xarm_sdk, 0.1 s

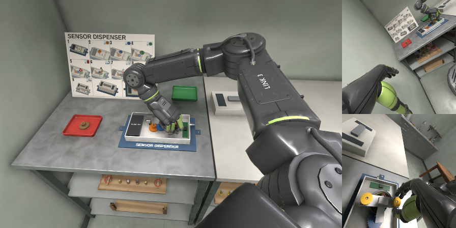R 413 -276 875, 1 1 -100, -89 -45 -1, 30, tips 14 24 125, 24 69 125, 6 69 125, -10 40 66, -22 39 60. L 268 414 1075, 0 0 -100, -85 53 0, 96, tips 15 12 123, 21 -106 124, 4 -106 125, -13 -107 122, -28 -104 102. Base. Head -36 45. Camera 87 -47 1345, 57 -41 -71, -59 -81 0
right.set_servo_cartesian([412.8, -276.5, 875.3, -179.2, 0.2, -63.2])
right.set_gripper_position(265)
right.move_thumb(14.4, 24.1, 124.6)
right.move_index(23.7, 68.8, 125.3)
right.move_middle(6.3, 69.3, 124.9)
right.move_ring(-9.8, 39.9, 65.9)
right.move_little(-21.5, 38.8, 59.6)
left.set_servo_cartesian([267.8, 414.2, 1074.9, 179.9, 0.0, -121.8])
left.set_gripper_position(850)
left.move_thumb(15.0, 12.0, 123.1)
left.move_index(21.1, -105.7, 124.2)
left.move_middle(4.0, -106.2, 125.3)
left.move_ring(-12.5, -106.9, 121.5)
left.move_little(-28.1, -104.4, 102.2)
base.move(0.0, 0.0, 0.0)
head.move(-36.0, 45.1)

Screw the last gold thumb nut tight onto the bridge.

right.set_servo_cartesian([412.8, -276.2, 875.2, -179.2, 0.1, -63.4])
right.set_gripper_position(199)
right.move_thumb(15.4, 30.1, 124.6)
right.move_index(23.7, 63.7, 125.3)
right.move_middle(6.3, 65.3, 124.9)
right.move_ring(-9.9, 40.2, 65.6)
right.move_little(-21.3, 38.8, 59.6)
left.set_servo_cartesian([268.2, 414.9, 1074.6, 179.9, -0.1, -121.8])
base.move(0.1, 0.1, 0.0)
head.move(-35.8, 45.1)
